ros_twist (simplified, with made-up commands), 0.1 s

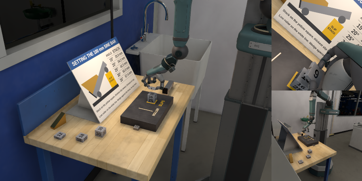R 155 -452 967, 5 1 -100, 9 -100 -1, 19, tips 17 23 107, 17 69 108, 6 44 63. Base. Camera 1271 42 1596, -78 -41 -46, -47 88 2

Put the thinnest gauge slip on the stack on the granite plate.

twist: {linear: {x: 0.001, y: -0.003, z: -0.053}, angular: {x: 0.00, y: 0.00, z: 0.00}}
gripper: {position: 0.004}
thumb: {thumb_x: 0.000, thumb_y: 0.000, thumb_z: 0.000}
index: {index_x: 0.000, index_y: 0.000, index_z: 0.000}
middle: {middle_x: 0.000, middle_y: 0.000, middle_z: 0.000}
cmd_vel: {linear: {x: 0.000, y: 0.000}, angular: {z: 0.00}}
